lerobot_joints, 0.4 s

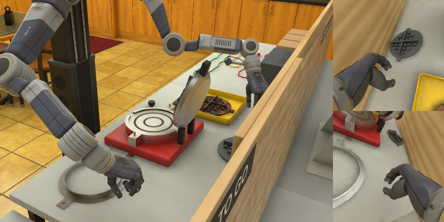R joints 82 48 -86 60 90 -69 -90, 421 -399 870, 0 0 -100, 50 87 0, 16, tips 15 31 124, 24 62 125, 6 62 125, -10 40 66, -22 39 60. L joints 2 37 26 52 20 -73 -74, 593 236 894, 0 0 -100, -70 71 0, 36, tips 15 -21 124, 24 -72 125, 6 -72 125, -10 -40 66, -21 -39 60. Torso joints 734. Base. Camera 833 -947 1484, -41 78 -47, 88 48 3
{"right_j1.pos": 81.6, "right_j2.pos": 48.1, "right_j3.pos": -86.0, "right_j4.pos": 60.1, "right_j5.pos": 89.8, "right_j6.pos": -68.8, "right_j7.pos": -90.2, "right_grip.pos": 17, "right_thumb_x.pos": 14.7, "right_thumb_y.pos": 31.1, "right_thumb_z.pos": 124.0, "right_index_x.pos": 23.8, "right_index_y.pos": 62.4, "right_index_z.pos": 124.9, "right_middle_x.pos": 6.2, "right_middle_y.pos": 62.2, "right_middle_z.pos": 125.4, "right_ring_x.pos": -10.2, "right_ring_y.pos": 39.8, "right_ring_z.pos": 66.3, "right_little_x.pos": -21.6, "right_little_y.pos": 38.6, "right_little_z.pos": 59.8, "left_j1.pos": 2.4, "left_j2.pos": 36.8, "left_j3.pos": 25.6, "left_j4.pos": 52.0, "left_j5.pos": 20.5, "left_j6.pos": -73.4, "left_j7.pos": -74.3, "left_grip.pos": 38, "left_thumb_x.pos": 15.1, "left_thumb_y.pos": -21.0, "left_thumb_z.pos": 124.4, "left_index_x.pos": 23.6, "left_index_y.pos": -71.9, "left_index_z.pos": 125.2, "left_middle_x.pos": 6.4, "left_middle_y.pos": -72.3, "left_middle_z.pos": 125.2, "left_ring_x.pos": -9.5, "left_ring_y.pos": -40.0, "left_ring_z.pos": 66.2, "left_little_x.pos": -21.3, "left_little_y.pos": -38.9, "left_little_z.pos": 59.7, "t1.pos": 733.9, "forward.pos": 0.0, "left.pos": 0.0, "turn_left.pos": 0.0}

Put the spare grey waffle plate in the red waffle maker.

{"right_j1.pos": 81.6, "right_j2.pos": 48.1, "right_j3.pos": -86.0, "right_j4.pos": 60.0, "right_j5.pos": 89.9, "right_j6.pos": -68.8, "right_j7.pos": -90.3, "right_grip.pos": 17, "right_thumb_x.pos": 14.7, "right_thumb_y.pos": 30.7, "right_thumb_z.pos": 124.1, "right_index_x.pos": 24.0, "right_index_y.pos": 62.4, "right_index_z.pos": 124.9, "right_middle_x.pos": 6.1, "right_middle_y.pos": 62.3, "right_middle_z.pos": 125.3, "right_ring_x.pos": -10.2, "right_ring_y.pos": 39.8, "right_ring_z.pos": 66.2, "right_little_x.pos": -21.4, "right_little_y.pos": 38.6, "right_little_z.pos": 59.9, "left_j1.pos": -2.6, "left_j2.pos": 39.3, "left_j3.pos": 24.2, "left_j4.pos": 44.9, "left_j5.pos": 19.6, "left_j6.pos": -65.5, "left_j7.pos": -69.9, "left_grip.pos": 33, "left_thumb_x.pos": 15.1, "left_thumb_y.pos": -24.0, "left_thumb_z.pos": 124.4, "left_index_x.pos": 23.6, "left_index_y.pos": -68.9, "left_index_z.pos": 125.2, "left_middle_x.pos": 6.4, "left_middle_y.pos": -69.3, "left_middle_z.pos": 125.2, "left_ring_x.pos": -9.5, "left_ring_y.pos": -40.0, "left_ring_z.pos": 66.2, "left_little_x.pos": -20.9, "left_little_y.pos": -39.0, "left_little_z.pos": 59.6, "t1.pos": 733.8, "forward.pos": -0.2, "left.pos": 0.0, "turn_left.pos": 0.0}
